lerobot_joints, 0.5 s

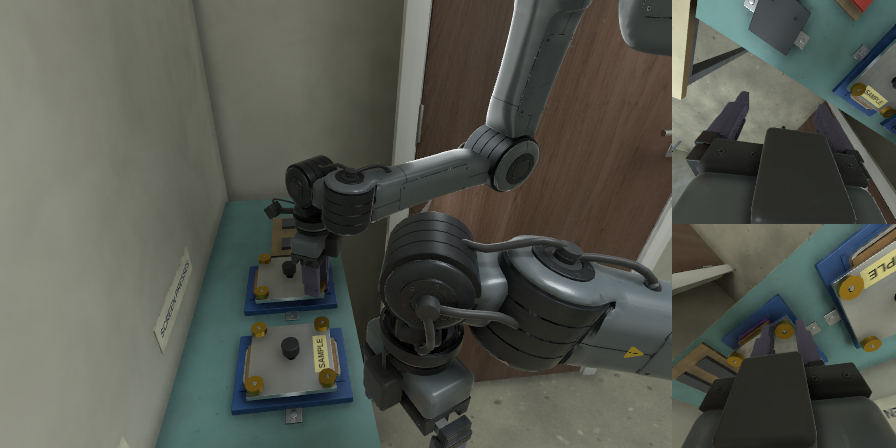R joints -6 5 4 98 71 -95 154, 339 -370 55, 0 0 -100, 74 67 0, 33. L joints 8 -7 -38 92 -3 -103 42, 390 -42 129, 0 0 -100, 0 -100 0, 94. Torso joints 574. Base. Camera 557 123 517, -40 -75 -53, -88 47 -1
{"right_j1.pos": -6.3, "right_j2.pos": 4.7, "right_j3.pos": 3.9, "right_j4.pos": 97.9, "right_j5.pos": 70.8, "right_j6.pos": -95.4, "right_j7.pos": 153.6, "right_grip.pos": 35, "left_j1.pos": 8.0, "left_j2.pos": -7.2, "left_j3.pos": -37.9, "left_j4.pos": 91.8, "left_j5.pos": -3.2, "left_j6.pos": -102.5, "left_j7.pos": 41.6, "left_grip.pos": 100, "t1.pos": 574.4, "forward.pos": 0.0, "left.pos": 0.0, "turn_left.pos": 0.0}

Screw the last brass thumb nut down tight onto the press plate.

{"right_j1.pos": -8.7, "right_j2.pos": 1.8, "right_j3.pos": 8.3, "right_j4.pos": 100.6, "right_j5.pos": 53.4, "right_j6.pos": -93.7, "right_j7.pos": 125.3, "right_grip.pos": 35, "left_j1.pos": 8.0, "left_j2.pos": -7.2, "left_j3.pos": -37.9, "left_j4.pos": 91.8, "left_j5.pos": -3.2, "left_j6.pos": -102.5, "left_j7.pos": 41.6, "left_grip.pos": 100, "t1.pos": 574.4, "forward.pos": -0.1, "left.pos": -0.1, "turn_left.pos": 0.0}
